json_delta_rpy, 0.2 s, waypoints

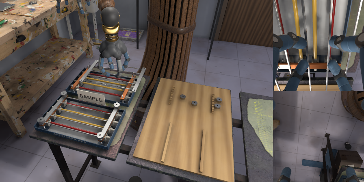R 462 -353 236, 0 0 -100, 0 100 0, 195, tips 0 -110 179, 109 0 179, 0 109 179, -109 0 179. L 573 267 100, -1 0 -100, -19 -98 0, 59, tips 0 40 178, 39 -4 177, 4 -39 177, -38 3 177. Camera 1049 1027 730, -48 -59 -65, -77 63 -1

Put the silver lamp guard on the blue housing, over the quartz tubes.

{"right": {"position": {"x": -0.2, "y": 0.0, "z": 0.1}}, "left": {"position": {"x": 25.8, "y": -27.4, "z": -3.5}, "rotation": {"roll": -0.1, "pitch": -0.3, "yaw": -0.1}, "grip": 0.22, "thumb": {"thumb_x": 1.0, "thumb_y": -15.8, "thumb_z": -6.9}, "index": {"index_x": -20.3, "index_y": 17.5, "index_z": -9.1}, "middle": {"middle_x": -16.8, "middle_y": 19.2, "middle_z": -9.1}, "ring": {"ring_x": 18.6, "ring_y": -16.1, "ring_z": -9.0}}}
